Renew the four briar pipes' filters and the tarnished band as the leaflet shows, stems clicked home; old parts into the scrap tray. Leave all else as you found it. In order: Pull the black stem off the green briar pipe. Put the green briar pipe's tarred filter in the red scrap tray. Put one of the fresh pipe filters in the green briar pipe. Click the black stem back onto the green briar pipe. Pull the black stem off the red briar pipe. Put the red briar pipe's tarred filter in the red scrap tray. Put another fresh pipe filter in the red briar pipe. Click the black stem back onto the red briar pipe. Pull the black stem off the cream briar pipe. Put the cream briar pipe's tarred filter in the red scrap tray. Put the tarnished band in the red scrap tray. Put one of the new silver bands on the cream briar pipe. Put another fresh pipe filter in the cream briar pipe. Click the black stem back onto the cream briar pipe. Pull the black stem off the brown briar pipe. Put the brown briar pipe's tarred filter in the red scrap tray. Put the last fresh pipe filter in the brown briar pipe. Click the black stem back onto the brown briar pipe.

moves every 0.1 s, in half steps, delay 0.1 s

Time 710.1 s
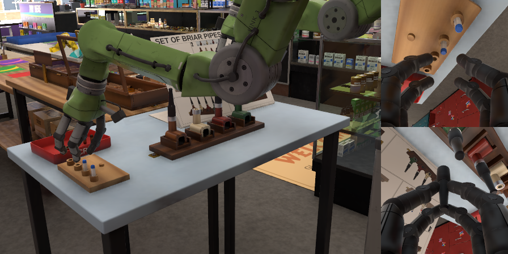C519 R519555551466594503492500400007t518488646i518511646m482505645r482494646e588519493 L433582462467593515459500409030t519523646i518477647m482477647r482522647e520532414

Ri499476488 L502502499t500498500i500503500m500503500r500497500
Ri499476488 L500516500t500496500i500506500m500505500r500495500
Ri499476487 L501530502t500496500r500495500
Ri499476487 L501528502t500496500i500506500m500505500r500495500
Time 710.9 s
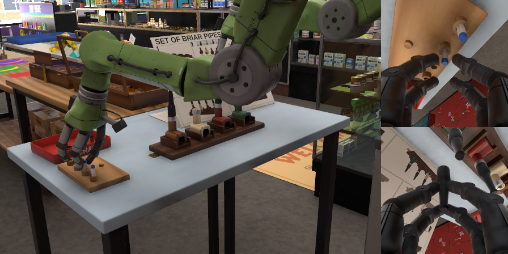C519 R519555551466594503492500400007t518488646i518511646m482505645r482494646e588519493 L433588462467593514459499409013t519516646i518487647m482486647r482514647e520533414

Ri498476488 Lt500496500i500506500m500505500r500495500
Ri498476488 Lt500496500i500506500m500505500r500494500
Ri498476488 L502496499t499500500i500501499m500505500r500494500
Ri499476488 L502480499m500505500r500495500
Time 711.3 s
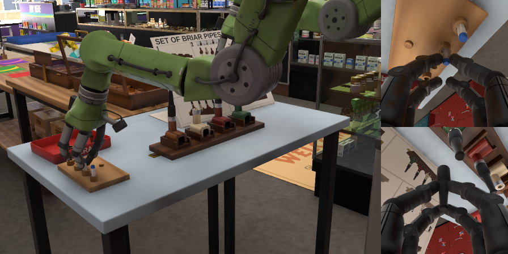C519 R519555551466594503492500400007t519488646i518511646m482505645r482494646e588519493 L433587462467593514459499409006t519513647i518491648m482491647r482508647e520533414

Ri499476488 L502458499t500496498i500507497m500504498r500496498
Ri499476488 L503428501t500491497i500513495m500509495r500491495
Ri499476488 L509410508502502499500t500487495i500519492m500515492r500485491
Ri499476488 L522408531500508500500t500487495m500515492r500485492
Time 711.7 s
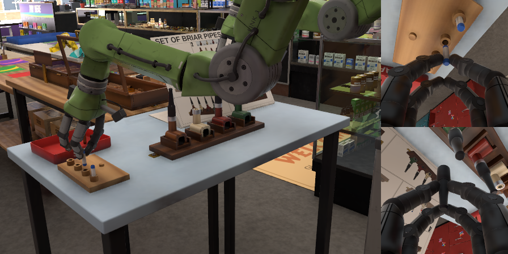C519 R519555551466594503492500400007t519488646i518511646m482505645r482494646e588519493 L433577463467593515459500409004t518512647i518492647m482494646r482505646e519532415

L539420555499514498500
L552438576499518498500
L557450587499520498500i500518491
L560456590500522500500
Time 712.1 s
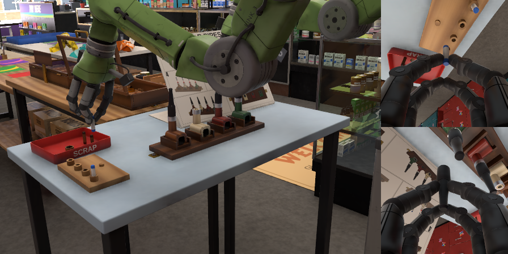C519 R519555551466594503492500400007t519488646i518511646m482505645r482494646e588519493 L441562475469593518450500414003t518511646i518492647m482494646r482505646e518529419

L562456589500522500500
L562456589502522499500
L562458587501524497500
L565462586501524497500
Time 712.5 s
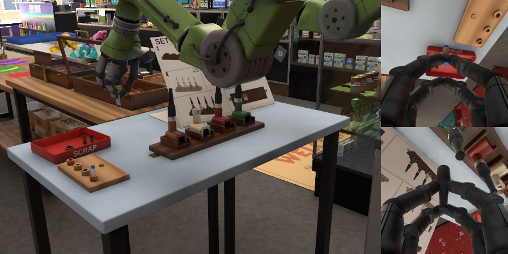C519 R519555552466594503492500400007t519488646i518511646m482505645r482494646e588519493 L454553494471593523437499422003t518511646i518492647m482494646r482505646e516527426

L569468583502522499500
L580492571500522500500
L590516557500524500500
L598536544501524497500
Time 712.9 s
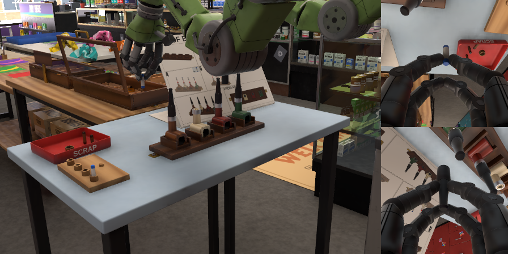C519 R519555552466594503492500400007t519488646i518511646m482505645r482494646e588519493 L469550510475593526425499433003t518511646i518492647m482494646r482505646e518525432

L598542538501522497500
L597548534502522499500
L593546533502520499500i499518492
L573540525502516499500i499518492
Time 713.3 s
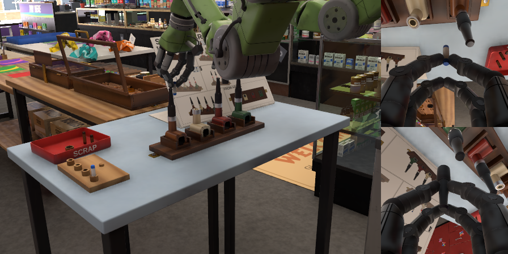C519 R520555551466594503492500400007t519488646i518511646m482505645r482494646e588519493 L489559518480593530416499446003t518511646i518492647m482494646r482505646e524528431

L552530517502512499500i499518492
L525518507i499518492
L509506501i499518492
Li498518491
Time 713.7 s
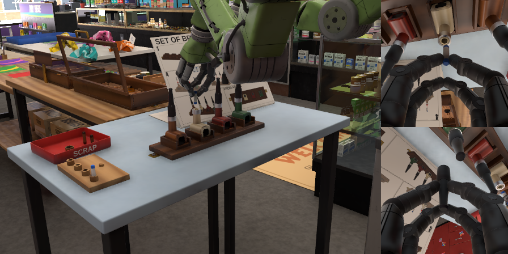C519 R520555552466594503492500400007t519488646i518511646m482505645r482494646e588519493 L499564522482593531412499452003t518511647i518492647m482494646r482505646e526529430

Li498518491
Li498518491
Li498518491
L501502497i498518492
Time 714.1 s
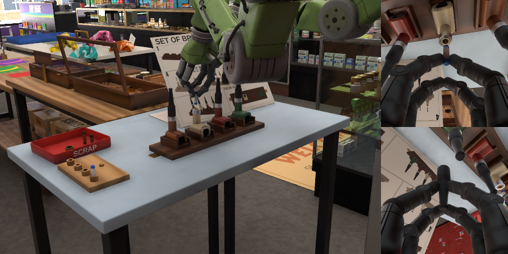C519 R520555552466594503492500400007t519488646i518511646m482505645r482494646e588519493 L499564522482593532412500452003t518512647i518492647m482494646r482505646e525529430

L503510497i498518492
L503516497i498518492
L501514497i498518491
L501510497i498518491
